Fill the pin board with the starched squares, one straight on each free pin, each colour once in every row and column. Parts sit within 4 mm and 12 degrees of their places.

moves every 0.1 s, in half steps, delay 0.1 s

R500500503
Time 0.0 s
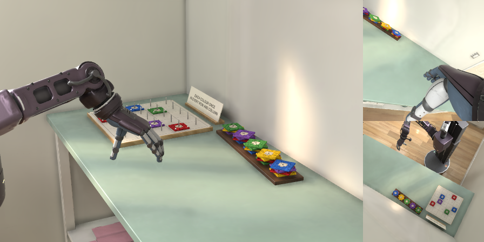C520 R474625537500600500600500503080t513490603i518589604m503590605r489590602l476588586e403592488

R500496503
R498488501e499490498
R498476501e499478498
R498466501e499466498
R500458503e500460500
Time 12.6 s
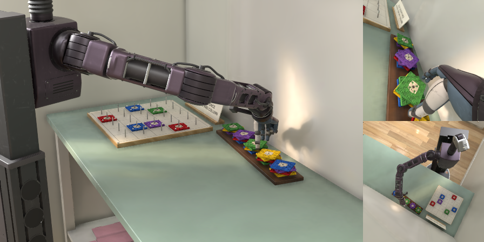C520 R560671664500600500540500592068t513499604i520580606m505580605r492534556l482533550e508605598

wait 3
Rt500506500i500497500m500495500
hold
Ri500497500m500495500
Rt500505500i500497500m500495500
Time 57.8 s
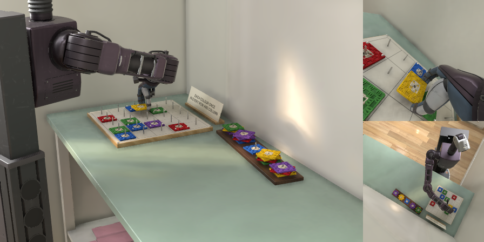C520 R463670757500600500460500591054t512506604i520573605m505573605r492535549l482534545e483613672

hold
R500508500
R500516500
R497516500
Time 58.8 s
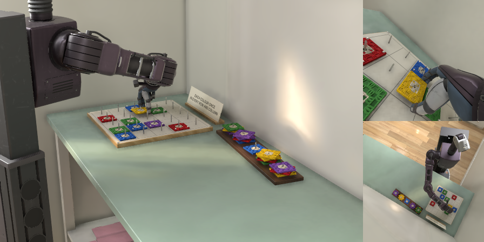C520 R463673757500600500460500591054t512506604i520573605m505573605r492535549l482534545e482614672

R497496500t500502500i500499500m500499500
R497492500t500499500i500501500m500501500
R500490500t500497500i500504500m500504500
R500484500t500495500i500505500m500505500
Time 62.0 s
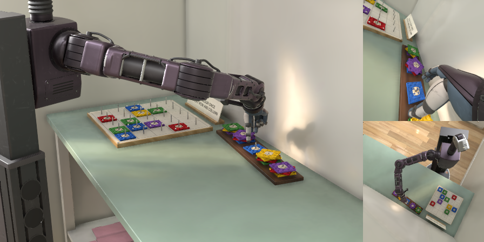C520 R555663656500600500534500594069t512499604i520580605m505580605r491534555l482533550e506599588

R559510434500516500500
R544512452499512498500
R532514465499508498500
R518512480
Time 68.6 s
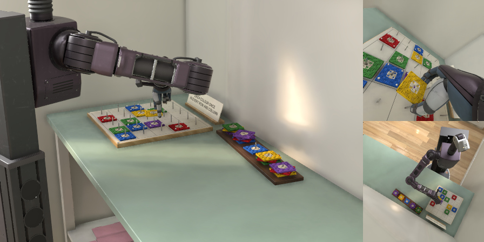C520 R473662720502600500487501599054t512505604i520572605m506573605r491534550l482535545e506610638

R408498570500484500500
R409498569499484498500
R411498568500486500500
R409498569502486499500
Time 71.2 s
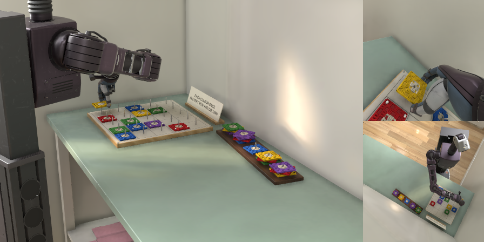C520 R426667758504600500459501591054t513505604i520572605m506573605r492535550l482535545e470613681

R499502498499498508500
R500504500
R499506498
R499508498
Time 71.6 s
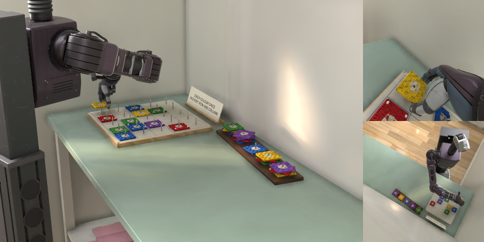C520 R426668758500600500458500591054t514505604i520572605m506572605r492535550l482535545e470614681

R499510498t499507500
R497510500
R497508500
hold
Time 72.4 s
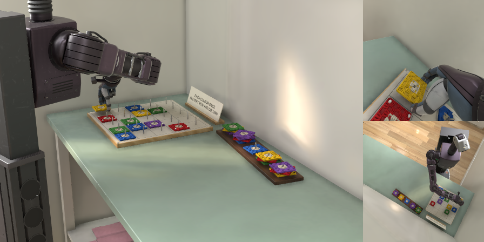C520 R426670758500600500458500591054t513505604i520572605m506573605r492535550l482535545e470616681

R500514500
R500516500
R500510500
hold
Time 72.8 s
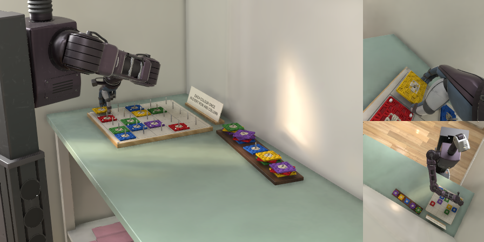C520 R427673758500600500458500591054t513505604i520572605m506573605r492535550l482535545e469617680

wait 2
Rt500503500i500498500m500498500
R499496498t499500500i500499500m500499500
R499494498t500498500i500502500m500502500
R499490498t500496500i500505500m500505500
R499484498t500493500i500508500m500508500r500500501l500500501
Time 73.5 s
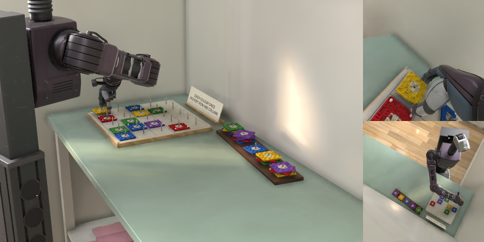C520 R426673758500600500458500591057t513504604i520573605m506574605r492535550l482535545e469617680

R499478498t500495500i500506500m500506500r500500502
R498470501m500503500l501498503
R500466497l501499503
R514470485500506500500r500500502l501499502
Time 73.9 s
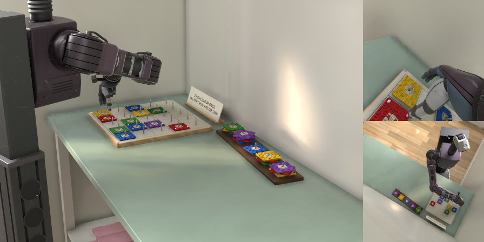C520 R426667758500600500458500591069t512498604i520580605m506580605r492535551l482533547e471614681

R532478470501512502500t500501500l500500501
R551482451500518500500l500500502e564490459
R564486438500520500500r500500502e572492446
R574490428500524500500e576496434
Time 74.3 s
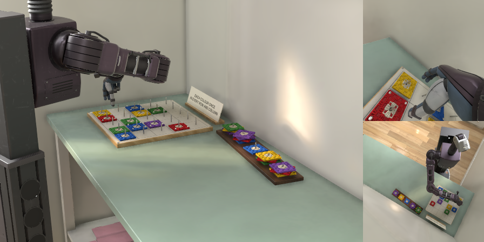C520 R434663751500600500467500594069t513499604i520580605m506580605r492535553l482533549e483612673

R581496424500528500500
R586500420498528501500r500499501
R584500421498528501500
R583500420499528498500
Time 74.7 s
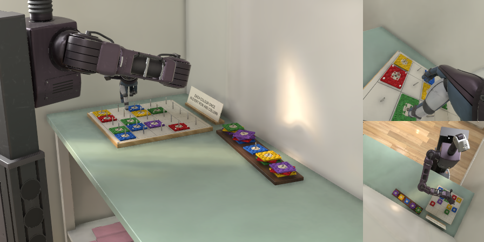C520 R452662735499600501486499599068t513499604i520580605m506580605r492535555l482533550e497614655

R581500421499528498500
R584500421497528500500e540492408
R584502421497528500500e535488407
R582500422500528500500e528486404
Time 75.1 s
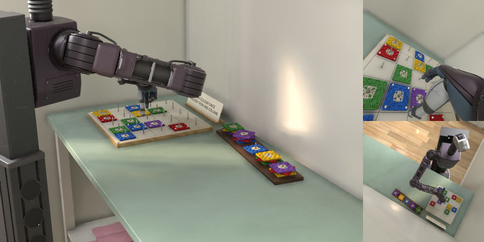C520 R469662718500600500507500600068t513499604i520580605m506580605r492534555l482533550e506613635

R581500424500528500500
R582500422499528498500
R584502421497528500500
R582500422500528500500
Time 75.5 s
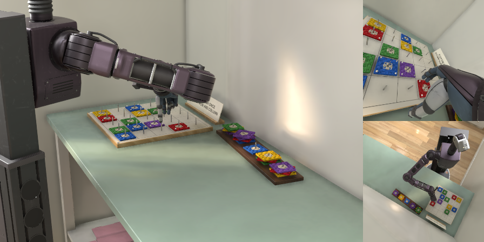C520 R487662701500600500527500596068t513499604i520580605m506580605r492534555l482533550e509610614

R582500422500528500500
R582498422499528498500
R582498422499528498500e491464421
R582500422500530500500
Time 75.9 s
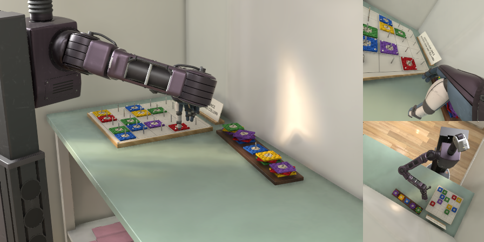C520 R505662684500600500546500589068t513499604i520580605m506580605r492534555l482533550e507605596

R583500424500528500500
R584500421498528501500
R584498421499528498500
R584500421499530498500
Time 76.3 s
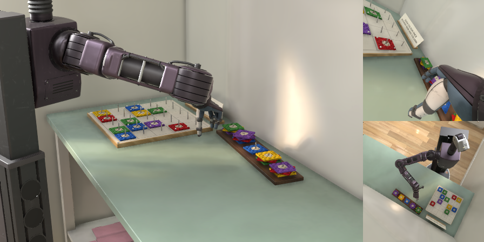C520 R522662667499600500563500577068t513499604i520580605m506580605r492534555l482533550e503599583

R582500422500528500500
R583498424500528500500
R583498424499528498500
R584500421499530498500
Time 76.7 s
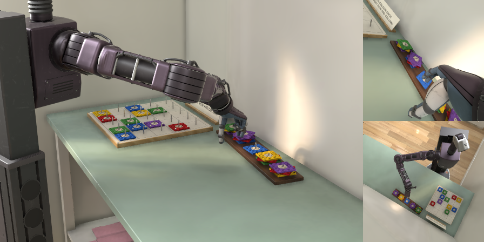C520 R540662651500600500578500563068t513499604i520580605m506580605r492534555l482533550e499595575

R582500422500528500500
R583502424500528500500
R582504425499528498500
R575508430499526498500
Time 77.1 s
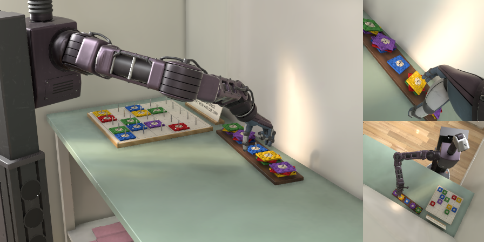C520 R558663634499600501589500545068t513499604i520580605m506580605r492534555l482533550e498594574

R565510439499522498500
R548512457499516498500
R532514470499512498500
R519512482500508500500
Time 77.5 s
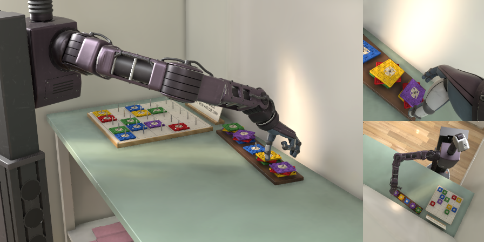C520 R570665622500600500595500532068t513499604i520580605m506580605r492534555l482533550e499596576

R509508491
hold
R498500501
hold
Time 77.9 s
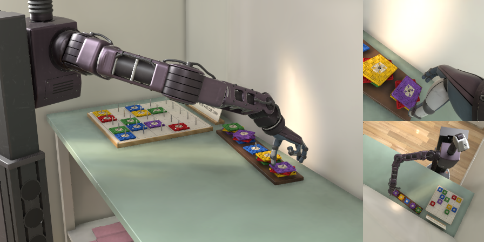C520 R572667620500600500595500530068t513499604i520580605m506580605r492534555l482533550e500597576

hold
hold
hold
R497498502
hold
R497498502
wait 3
R497510500500502500500
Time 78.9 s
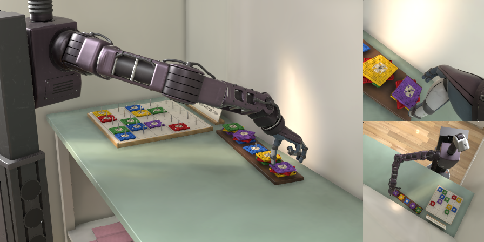C520 R572667620500600500595500530068t513499604i520580605m506580605r492534555l482533550e500597576

R497520500
R497524500
R497522500e503502508
R497516500499502498500
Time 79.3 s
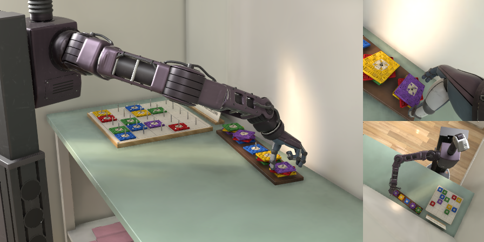C520 R572671620500600500596500529068t513499604i520580605m506580605r492534555l482533550e500598578

R498510501
hold
hold
hold
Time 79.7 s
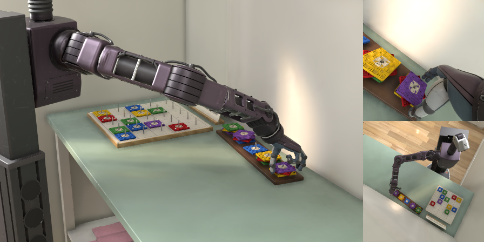C520 R572673620500600500596500528068t513499604i520580605m506580605r492534555l482533550e501598578

Rt500506500i500495500m500495500
hold
Rt500506500i500495500m500495500
Rt500505500i500495500m500495500
Rt500505500i500495500m500495500
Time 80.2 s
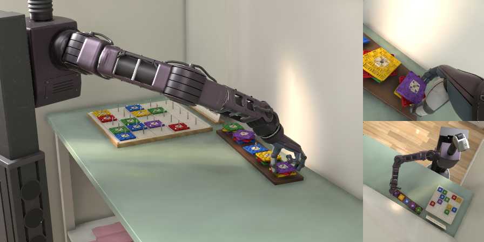C520 R572673620500600500596500528057t513505604i520574605m506575605r492534555l482533550e501598578

Rt500501500i500495500m500498500
Rt500504500i500499500
Rt500508500i500498500m500498499r500500498l500500498
hold
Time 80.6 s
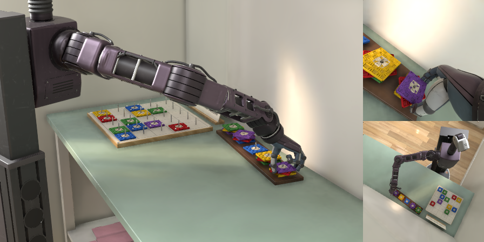C520 R572673620500600500596500528055t513505604i520573605m506574605r492534555l482533550e501598578

Ri500497500m500497500r500500498
Rr500500498l501500498
Rm500496500r500500498
Rt501507500i499496500r500500498l501500498
R498496501
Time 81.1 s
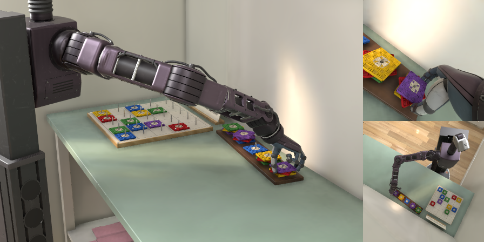C520 R572673620500600500596500528054t512506604i520573605m506574605r492534552l482533547e501598578

R498490501r500501498l500501499
R498482501
R497476502
R497472502
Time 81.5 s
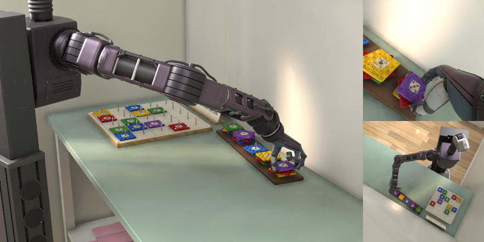C520 R572671620500600500596500528054t513506604i520573605m506573605r492535550l482534546e500597577

R498474501
R490478507500496500500
R475480520500490500500
R454478535500484500500
